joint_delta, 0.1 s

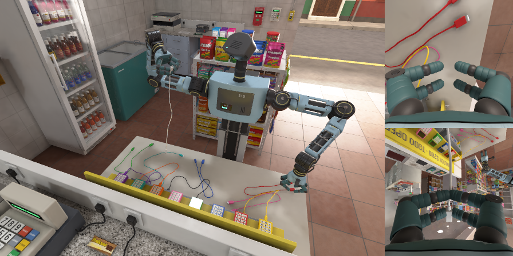R joints 141 95 -73 115 138 -95 -94, 292 -288 626, 50 65 -57, -79 61 0, 0, tips 19 -4 107, 19 6 108, -19 11 107, -19 -10 107. L joints 40 94 -74 123 73 -60 -59, 314 389 95, 0 0 -100, 5 100 0, 16, tips 19 16 109, 19 -16 109, -19 -16 109, -19 16 109. Torso joints 784. Base. Camera 1124 136 1013, -74 -28 -61, -36 93 0

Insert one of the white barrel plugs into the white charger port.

R500499500500500500501501t500514486i500478476m500479479r500521479 L500500500499500501499501t500500500i500500500m500500500r500501500 B500510500
